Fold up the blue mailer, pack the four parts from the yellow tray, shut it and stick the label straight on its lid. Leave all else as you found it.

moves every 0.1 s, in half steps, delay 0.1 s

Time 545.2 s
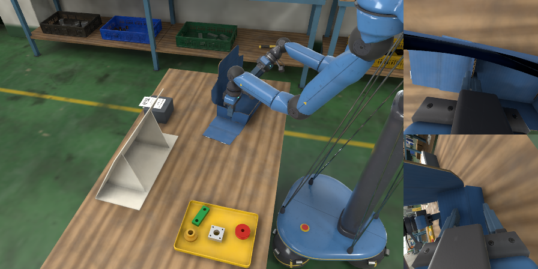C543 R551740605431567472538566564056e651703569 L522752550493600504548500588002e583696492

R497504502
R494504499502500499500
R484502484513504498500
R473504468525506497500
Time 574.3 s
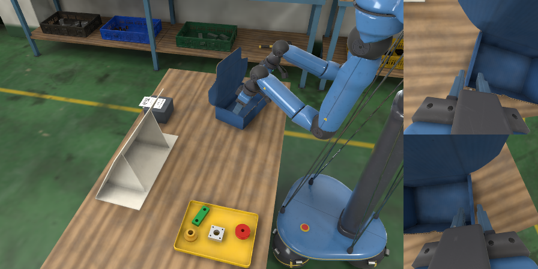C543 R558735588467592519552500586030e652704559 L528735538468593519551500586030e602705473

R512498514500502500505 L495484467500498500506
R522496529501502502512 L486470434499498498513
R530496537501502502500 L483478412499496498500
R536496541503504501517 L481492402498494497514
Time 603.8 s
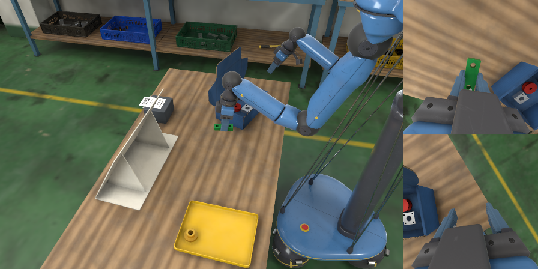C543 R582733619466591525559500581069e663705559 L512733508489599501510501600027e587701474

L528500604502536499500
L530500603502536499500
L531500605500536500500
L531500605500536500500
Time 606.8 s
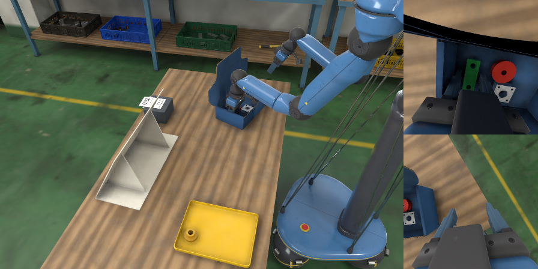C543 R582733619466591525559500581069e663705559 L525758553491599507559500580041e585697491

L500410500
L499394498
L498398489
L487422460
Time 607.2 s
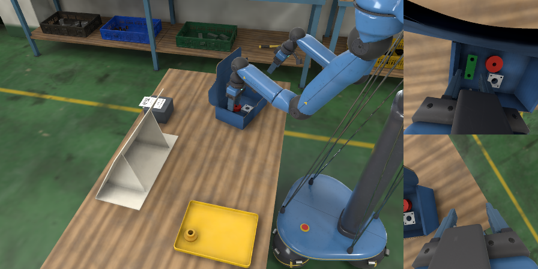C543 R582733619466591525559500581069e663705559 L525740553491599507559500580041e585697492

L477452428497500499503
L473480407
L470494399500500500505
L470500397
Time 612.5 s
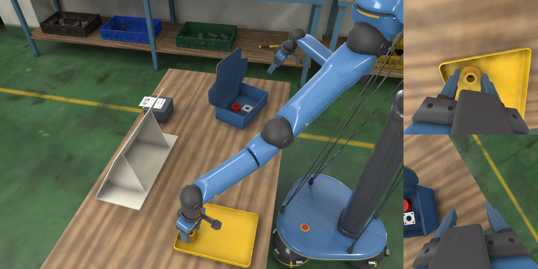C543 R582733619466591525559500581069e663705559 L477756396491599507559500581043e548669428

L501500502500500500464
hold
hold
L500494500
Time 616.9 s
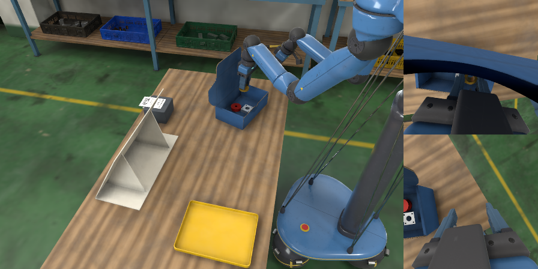C543 R582733619466591525559500581069e663705559 L540731580491599506559500580028e585690507

L503498508500500500500
L498498497
hold
L499520498
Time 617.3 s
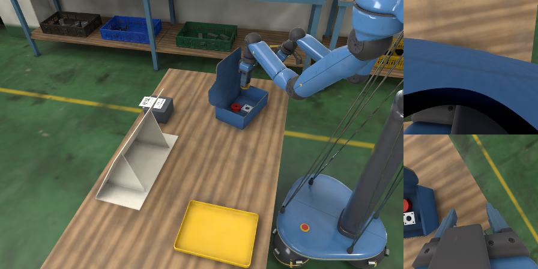C543 R582733619466591525559500581069e663705559 L541731583491599506559500580028e585688511

L500562500
L500588500
L500586500
L500570500
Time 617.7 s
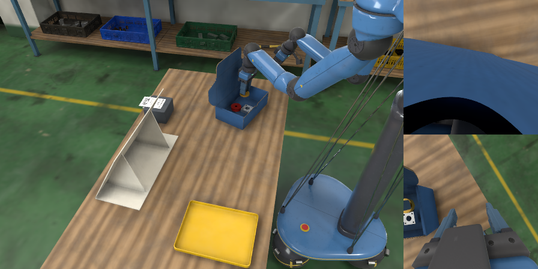C543 R582733619466591525559500581069e663705559 L541745583492599506559500580028e585688510

L500554500
L500536500500500500515
L500514500
hold
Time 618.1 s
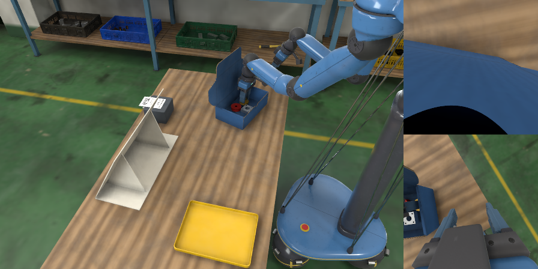C543 R582733619466591525559500581069e663705559 L541756583492599506559500580028e585688510

hold
hold
hold
hold
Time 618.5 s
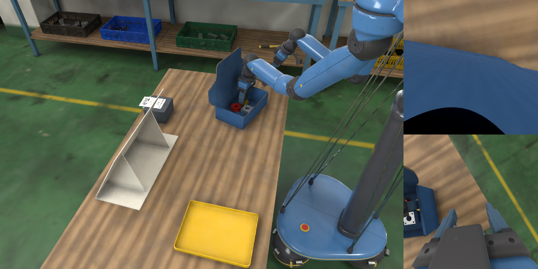C543 R582733619466591525559500581069e663705559 L541756583491599506559500580043e585688510

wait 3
L500458500
L500414500
R500498500 L498398497501500502500
R497494499501500502500 L492402488502500503503
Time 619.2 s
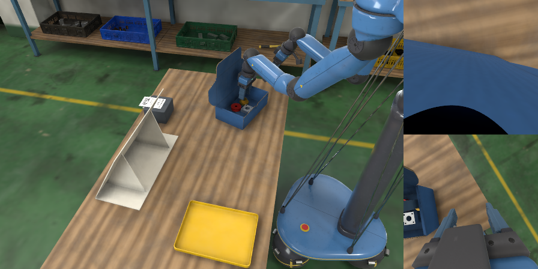C543 R582733619466591525559500581069e663705559 L541747583491599506559500580043e585688510

R489484502502500503500 L471420469505500507500
R481476504505500507500 L452442448508500512507
R475470505507500507500 L440458434512500514500
R473468506507500507500 L434466429514500517504
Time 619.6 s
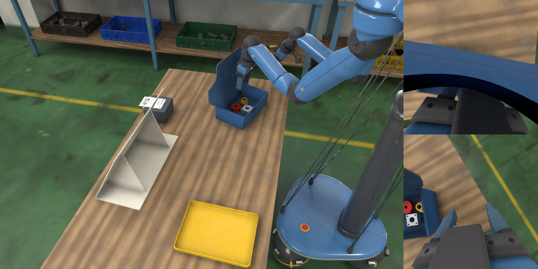C543 R579730619463589527559500581069e662705560 L535729577486598510559500580050e585691505

R473466506506500508500 L433470427512500518500
R473466506506500508500 L433472427512500518504
R474466508506500508500 L432470430512500518500
R474468508506500508500 L432470430512500518504
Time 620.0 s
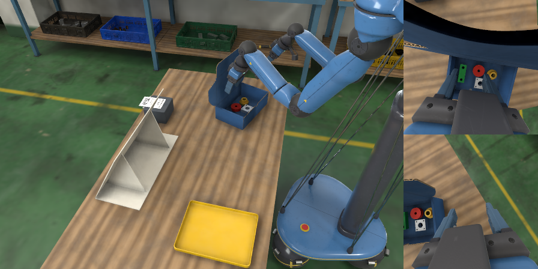C543 R573723620458586531559500581069e658705562 L521722561473594521560499580058e585697493

R473468506506500508500 L434470429512500518500
R470466506506500508500 L434470429514500520504
R473466506506500508500 L434470429514500520500
R476468507507500507500 L434468429512498518504
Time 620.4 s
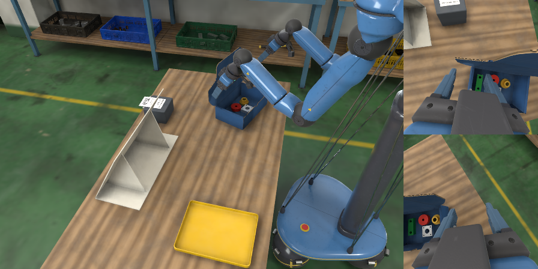C543 R567715622453581534559500581069e655704564 L506715545461587530560500580066e586700483

R473466506507500507500 L434468429512498518500
R475468505505500507500 L439470435512500518500
R485482503503500505500 L463482460
L488494486502500503500
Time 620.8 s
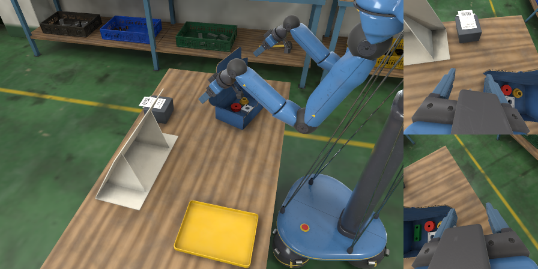C543 R561708623449577538559500581069e651703566 L492709529449577538560500580070e585701476

R501500502
hold
hold
hold
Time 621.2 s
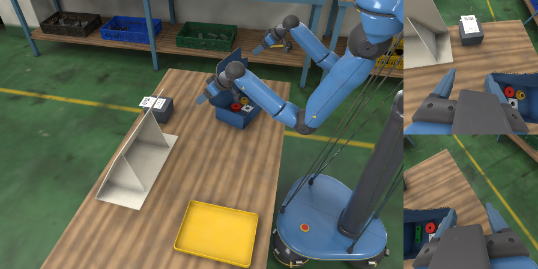C543 R561708624448576539559499581069e650703566 L491708528448576539560500580070e585701475

R499504498 L499504498
R500518500e500516500 L500518500e502516499
R500534500e500534500 L500534500e502534499
R500546500e502542499 L500544500e502544499
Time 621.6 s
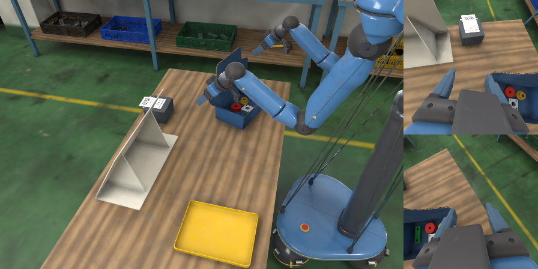C543 R561710624448576539559499581069e651704565 L491710528448576539560500580070e585702475

R500548500e503542498 L500548500e503542498
R500544500e502540499 L500546500e503542498
R502534499e497540502 L500534500e498540501
R502516499e493530505 L500516500e495530503
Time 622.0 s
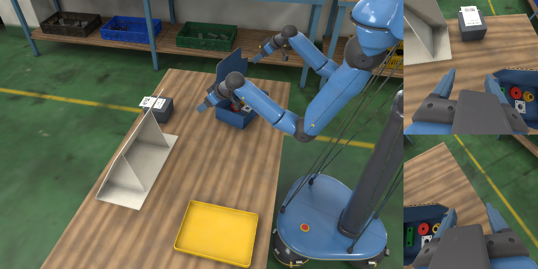C543 R561720624448576539559499581069e651714565 L491720528448576539560500580070e586711475

hold
hold
hold
hold
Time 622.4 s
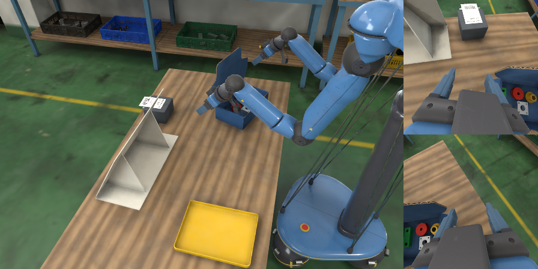C543 R561722624448576539559499581069e650718566 L490722528448576539560500580070e585715475

R471502510 L484502526
R445504518498502501500 L469504550500498500500
R453504506 L482502544
R479502488 L506502523500500500500
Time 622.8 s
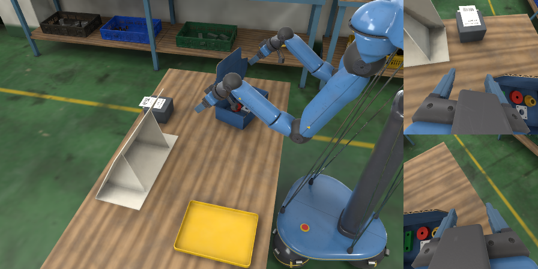C543 R555722625448576539560500580069e646716568 L487723533448576538559500581070e582713478

R503496476500496500500 L524498503500504500500
R513496469501488502500 L534496496501512502500
R511496466502476506500 L534496501505522504500
R505496468503468508500 L531498506508532504500
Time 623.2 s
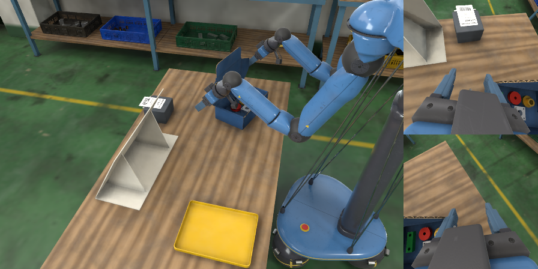C543 R554723623447576537558500582067e646716567 L490723534449576540561500579068e583714478

R499498477502464511500 L523500509509536506500
R493500483502462511500 L515502511509538506500
R490500485502464511500 L513502513509538506500
R490500485501466512500 L513502515511536505500
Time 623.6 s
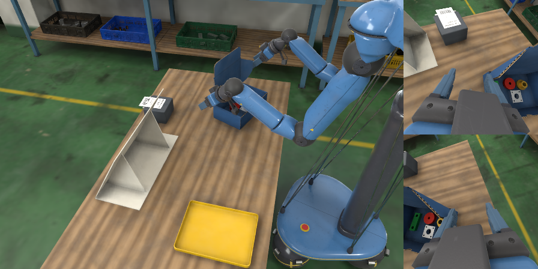C543 R554723617434572523535501594069e652718565 L494723536458571556579499561069e586715474

R488500486501464512500 L511502516511536502500
R487500487502464513500 L510500518511536502500
R485502486500466514500 L509500520514534503500
R484502484497466514500 L512500521514534503500
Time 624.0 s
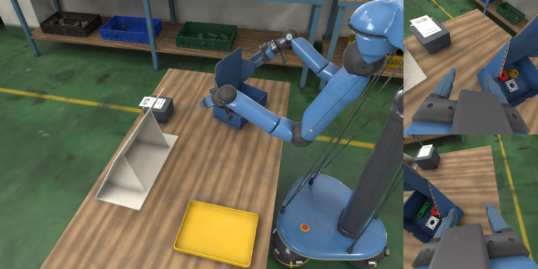C543 R551723614424565505508502600069e653718567 L497723539473565571593498537070e583715473

R483500482497466514500 L512500521514534503500
R484500484497468514500 L512500521516534501500
R484502484497468514500 L512500521514534500500
R483500482497466514500 L512500521514532500500
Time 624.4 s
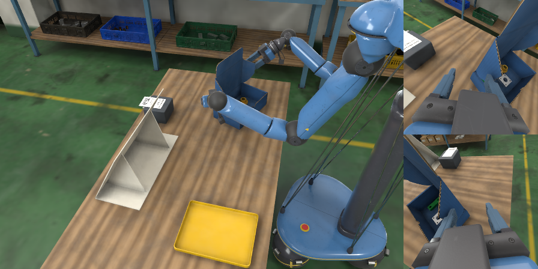C543 R548723611419556483482504598069e651717570 L499723544492556582599497511070e577713474

R482500481495466513500 L512500521514532500500
R481500479495466513500 L513500523514534500500
R481500479494466512500 L514500524515534497500
R479502480492468510500 L514500524514532495500
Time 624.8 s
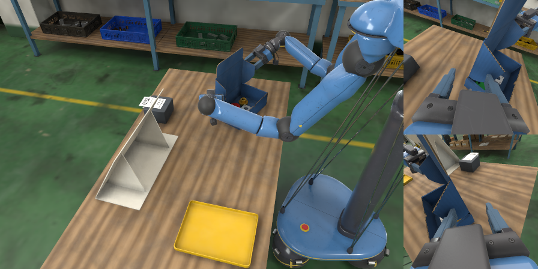C543 R544723607421546460457504590069e646715576 L502723549514547587599497485070e569708476

R478502479491468511500 L514500524513532494500
R478500479492468513500 L514500524513534494500
R475498478492468513500 L512500528515534494500
R474496479489470512500 L512498531515530494500
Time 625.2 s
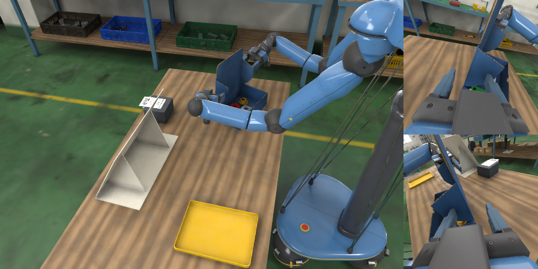C543 R540723603430536438435504576069e638710584 L504723554539536585592496460070e558701480

R472494480487478513500 L512494531516522491500
R471490483486486512500 L509492530515514490500
R473490482486490512481 L508490529515510490480
R483492482490494510500 L509490520512508492500
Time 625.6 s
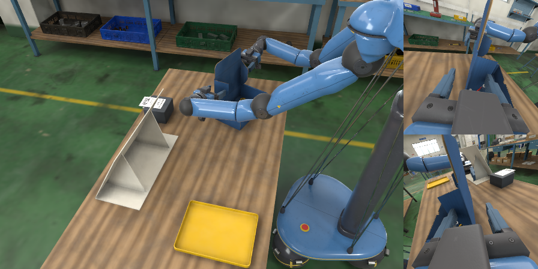C543 R534722599440523423422504562069e629703591 L506722561556522580583497444070e547688487

R495494486495498503461 L513494508505502494460
R503496486497500502500 L513498498
R505496487497500502500 L514498495503500498500
R503496491 L509496499
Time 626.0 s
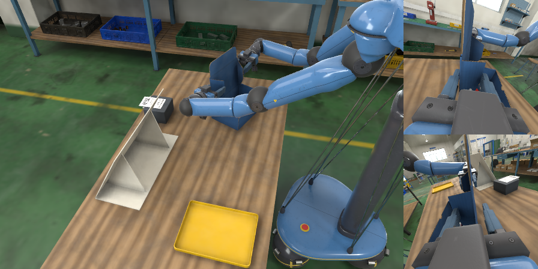C543 R532721596442515420419503559047e626702591 L509721563559515579581497441043e545685489

hold
R500500500500502500497 L501500502500498500497
R500500500500502500490 L500500500500498500469
R502500499500500500490 L502500499
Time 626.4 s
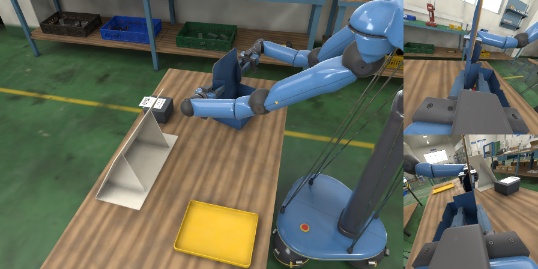C543 R533720595442514420420503559029e627702590 L510720563559513580581497441028e546687489

R500500500500500500490
R500500500499500498490
R501500497499500498493
R501500497500500500494
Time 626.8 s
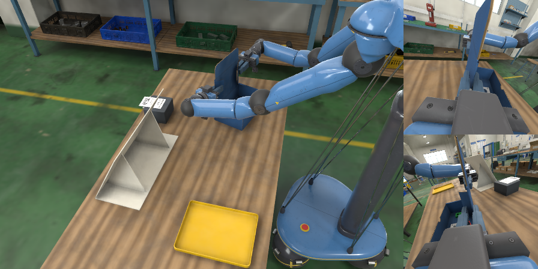C543 R533720595442514420420503559013e627702590 L510720563560513579580497440009e546687489

hold
hold
hold
hold
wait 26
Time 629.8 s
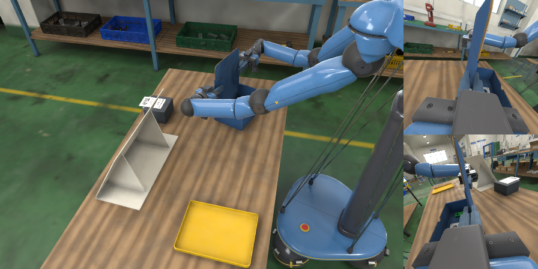C543 R533720595442514420420503559006e627702590 L510720563560513579580497440009e546686489

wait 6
R501500497499500498490
hold
hold
hold
hold
hold
R510500490508502512500 L507502495509496513500
